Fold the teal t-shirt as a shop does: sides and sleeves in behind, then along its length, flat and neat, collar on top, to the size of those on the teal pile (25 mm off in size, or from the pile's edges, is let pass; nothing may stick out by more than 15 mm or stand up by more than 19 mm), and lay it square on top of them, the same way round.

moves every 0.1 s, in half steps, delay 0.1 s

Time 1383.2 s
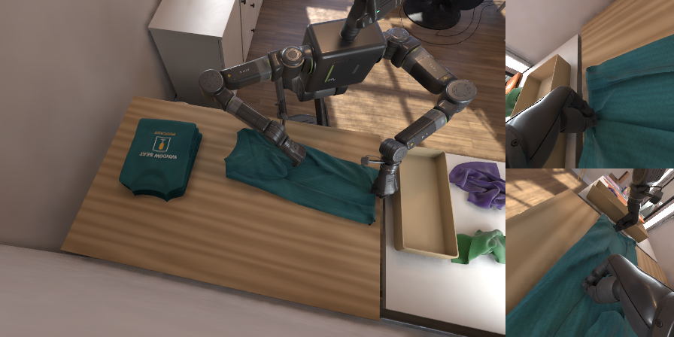C566 R544764379500600500596500472000t515545623i522549625m506548625r487547622l472549609e458699426 L626763340499600508485492599000t515460626i521452625m504449627r487453622l472451610e684694408

Lt505461479i497520490m501513493
hold
hold
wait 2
L502494499500498500500
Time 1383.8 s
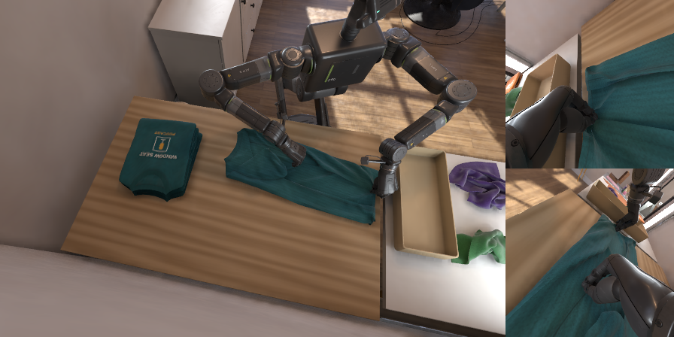C566 R544764379500600500596500472000t515545623i522549625m506548625r487547622l472549609e458699426 L626763340499600508485492599000t513454624i522452625m501449627r487453622l472451610e684694408

L502490499500496500500
L502486499500496500500
L503484501498494501500
L504482500498492501500
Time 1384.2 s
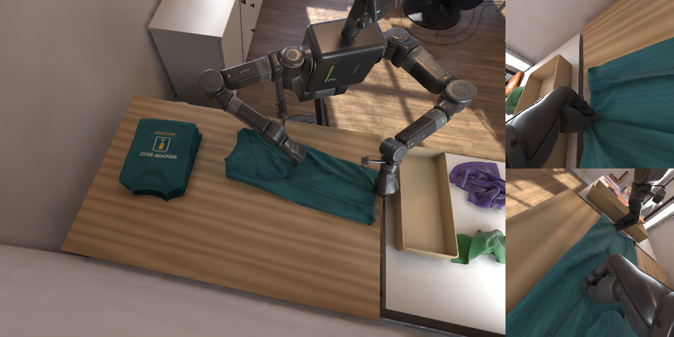C566 R544764379500600500596500472000t515545623i522549625m506548625r487547622l472549609e458699426 L626762340499600508483492598000t513454624i522452625m501449627r487453622l472451610e684694408

L504482500499492498500
L502482499499494498500
L502484499498494501500t507467481
L503486501498494501500
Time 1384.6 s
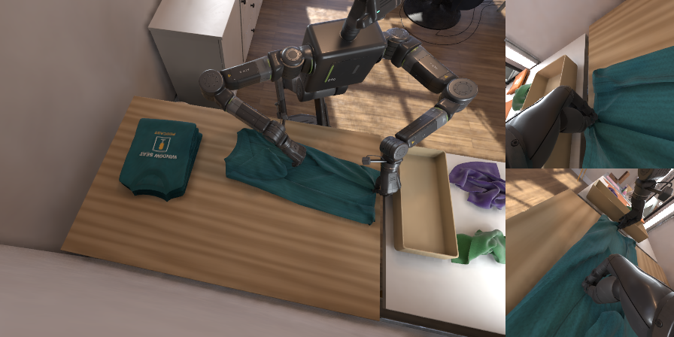C566 R544764379500600500596500472000t515545623i522549625m506548625r487547622l472549609e458699426 L626758339499600507477493597000t513454624i522453625m501449627r487453622l472451610e684692408

L503488501
L503492501500498500500
hold
hold
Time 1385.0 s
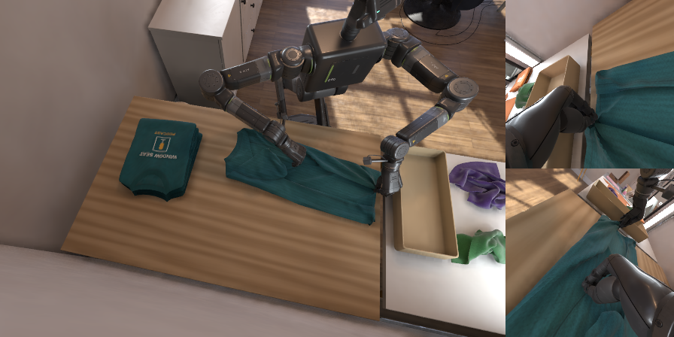C566 R544764379500600500596500472000t515545623i522549625m506548625r487547622l472549609e458699426 L626757339498600507475493597000t513454624i522453625m501449627r487453622l472451610e683691408

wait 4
L502494499499494498500
R502500504 L505490497497488499500
L504488495497488499500
R501500502 L504490495498488501500
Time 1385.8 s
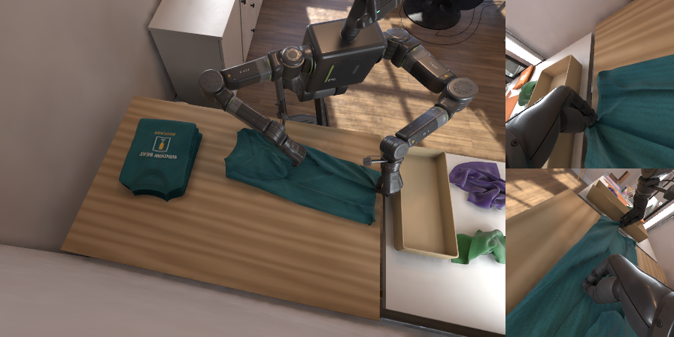C566 R544764379500600500596500472000t515545623i522549625m506548625r487547622l472549609e458699426 L627756338498600506469494595000t513454624i522453625m501449627r487453622l472451610e682691407

R501500502 L504490495498486501500
L504492495499486498500
L506492494499486498500
R501502502 L506492494497486499500
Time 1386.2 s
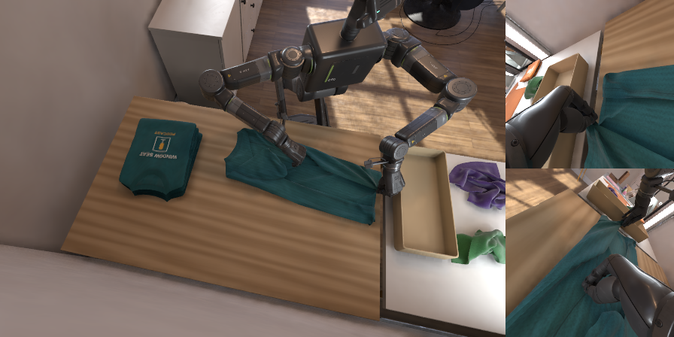C566 R544764379500600500596500472000t515545623i522549625m506548625r487547622l472549609e458699426 L628754337498600505461495592000t513454623i522452625m501449627r487453622l472451610e681690407

L504494495497486499500
L502494495499488498500e483490493
L503496494499486498500m504513493
L503496494497484499500
